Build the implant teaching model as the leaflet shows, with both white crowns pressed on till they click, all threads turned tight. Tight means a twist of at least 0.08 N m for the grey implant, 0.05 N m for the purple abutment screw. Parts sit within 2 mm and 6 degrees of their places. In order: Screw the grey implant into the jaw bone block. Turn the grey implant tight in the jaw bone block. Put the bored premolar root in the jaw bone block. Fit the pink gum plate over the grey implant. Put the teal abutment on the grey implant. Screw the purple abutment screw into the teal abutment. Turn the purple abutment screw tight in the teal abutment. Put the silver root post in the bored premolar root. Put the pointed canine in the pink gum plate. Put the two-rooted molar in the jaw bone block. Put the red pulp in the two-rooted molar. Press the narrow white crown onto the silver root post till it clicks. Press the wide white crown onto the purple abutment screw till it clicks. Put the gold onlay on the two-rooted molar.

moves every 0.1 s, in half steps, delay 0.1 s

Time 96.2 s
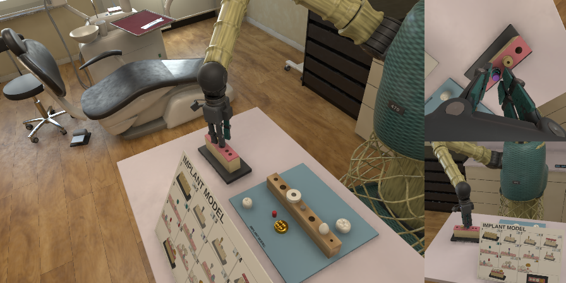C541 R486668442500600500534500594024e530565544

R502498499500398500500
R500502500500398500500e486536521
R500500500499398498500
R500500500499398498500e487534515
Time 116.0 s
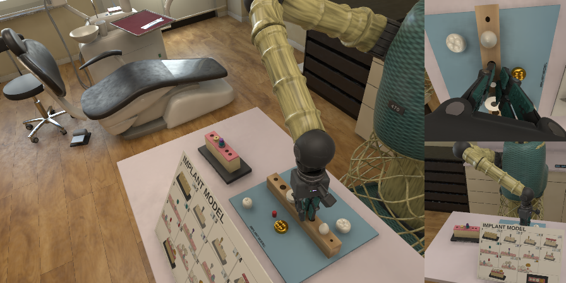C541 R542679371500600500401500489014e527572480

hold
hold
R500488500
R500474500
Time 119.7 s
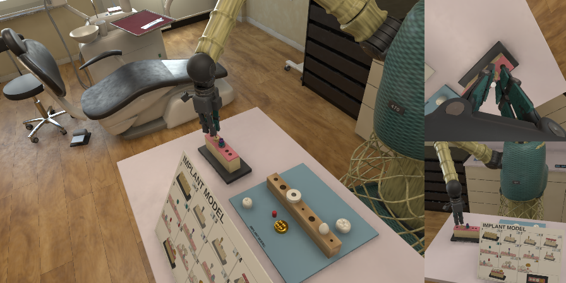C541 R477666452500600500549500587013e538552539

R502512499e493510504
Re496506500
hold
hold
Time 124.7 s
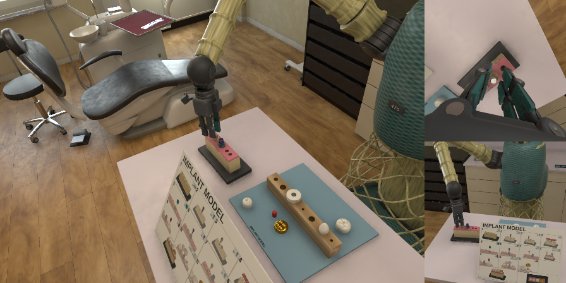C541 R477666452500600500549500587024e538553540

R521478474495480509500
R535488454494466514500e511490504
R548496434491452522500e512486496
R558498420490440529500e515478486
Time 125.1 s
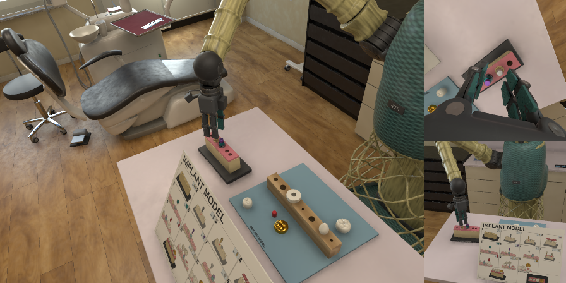C541 R483663444492600495531507595040e540549540

R567498409491434536500e519468471
R569498405494432538500e522462454
R573498404500430536500e519464439
R576498402506428530500e515474432
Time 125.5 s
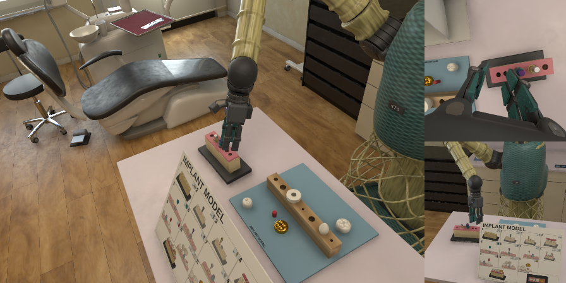C541 R497663424471594481478513597040e545542529

R576498400512428523500e504488431
R577498399515428517500e495500431
R576500400516428514500e490506431
R577502399515428513500e488512430
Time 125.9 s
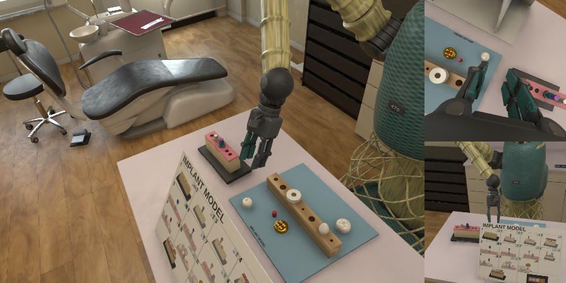C541 R514662402468591473429496571040e545541513

R576500400521428510500e481522427
R575500403529428504500e474536421
R574502405534430497500e469550415
R572502411536432491500e467560407
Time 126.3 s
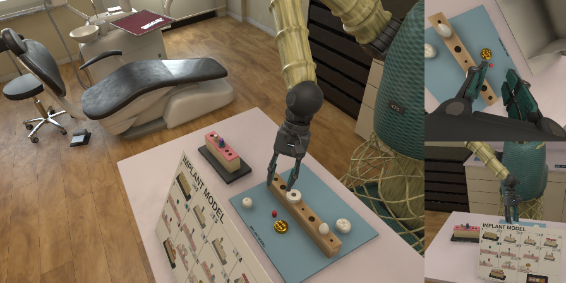C541 R531662381478595476404483521040e540548495

R569500414534434488500e470566403
R566500418530436485500e478566402
R556506432524446486500e487560415
R540512449516460488500
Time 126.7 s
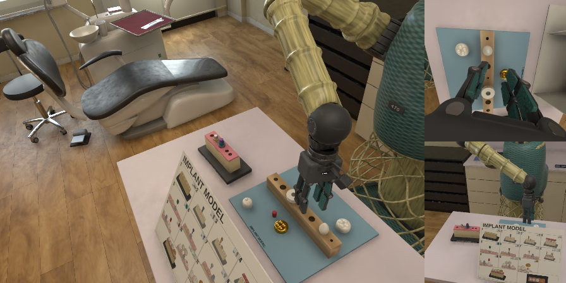C541 R546663362495600494405493470040e535561474

R522522471509478491500
R508528489503490496500
R504518498
R500504500
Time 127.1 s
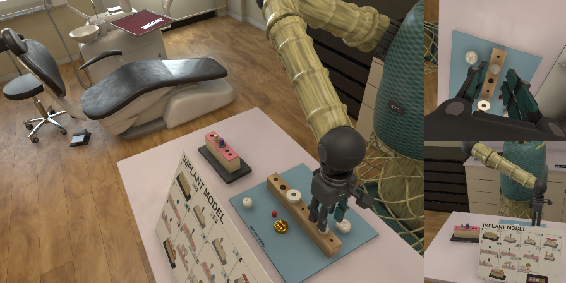C541 R550668357500600500411500455040e535567468

hold
R500500500
R500502500
R500512500
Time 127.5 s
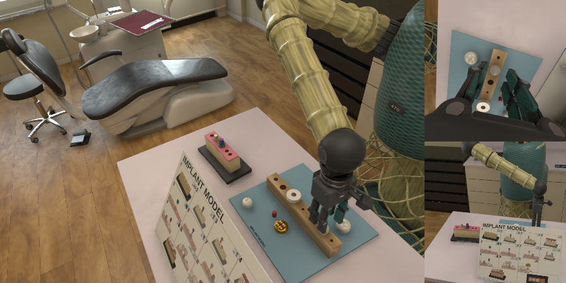C541 R550668357500600500411500455040e535567468

R500524500
R500536500
R500542500e492522488
R502538499e491522491
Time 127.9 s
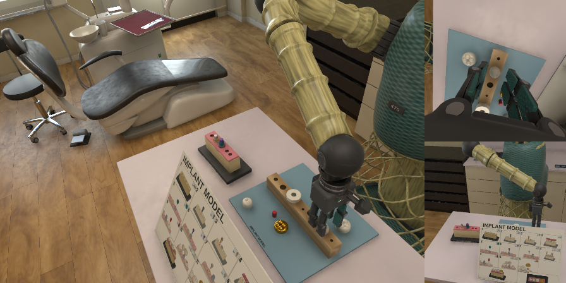C541 R550674357500600500411500455040e533570466

R502528499e494516492
R501514502
hold
R500500500
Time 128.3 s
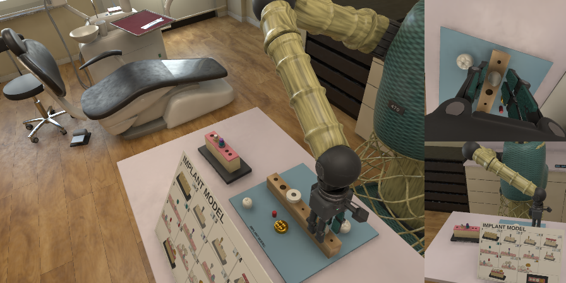C541 R550679357500600500411500455040e533572465

R502500499500500500477
hold
hold
hold
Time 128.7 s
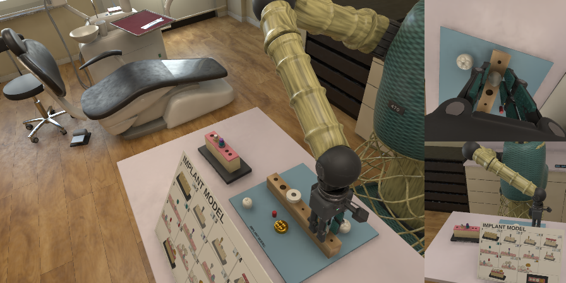C541 R551679357500600500411500455021e533572465

R500500500500500500492
hold
hold
hold
R500488500
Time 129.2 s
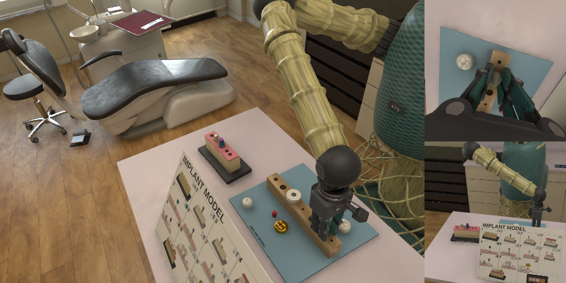C541 R550679357500600500411500455020e533572465

R500474500
R500466500
R500464500
R500462500
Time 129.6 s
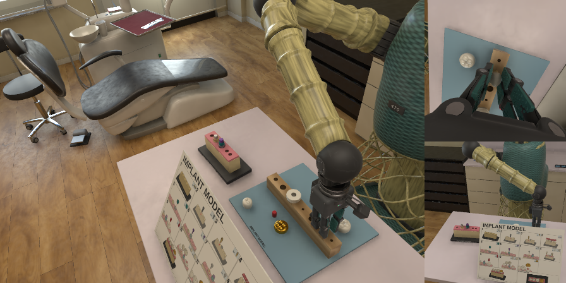C541 R550673357500600500411500455020e534568467

R500460500e504488509
R500456500e503488510
R496450502e506482513
R492432511e508472525
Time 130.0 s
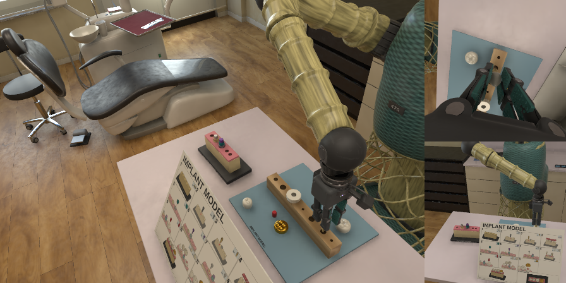C541 R550664357500600500411500455020e535565470

R482424527e503470543
R460442555500498500504e490478565
R442470580e478490587
R429490595e475500597
